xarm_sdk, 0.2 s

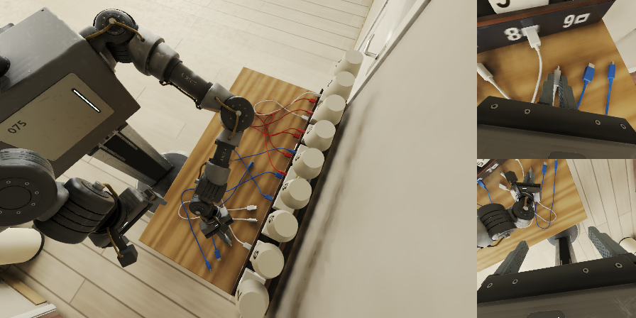R 456 -31 1210, 0 0 -100, 0 -100 0, 110. L 610 51 867, 61 -18 -77, -28 -96 0, 11. Camera 668 110 1728, -26 23 -94, 74 67 -4
right.set_servo_cartesian([456.0, -31.3, 1209.9, -180.0, 0.0, 0.0])
right.set_gripper_position(850)
left.set_servo_cartesian([610.3, 50.7, 866.6, 179.8, -39.8, -16.4])
left.set_gripper_position(85)

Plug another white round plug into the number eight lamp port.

right.set_servo_cartesian([456.1, -31.4, 1209.9, -180.0, 0.0, 0.0])
left.set_servo_cartesian([610.3, 53.4, 889.4, 180.4, -40.0, -16.3])
left.set_gripper_position(0)
